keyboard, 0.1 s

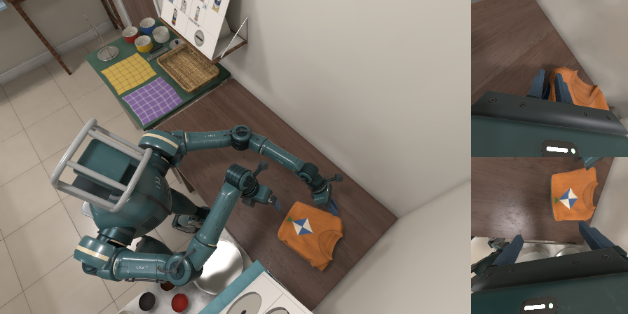R 45 878 297, 34 94 -5, 86 -33 -39, 110. L 346 1064 324, 56 66 -50, -32 -38 -87, 22. Base. Camera 1143, -5 88 48, 100 5 0

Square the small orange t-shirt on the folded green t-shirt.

L> d1 r2 w2 i1
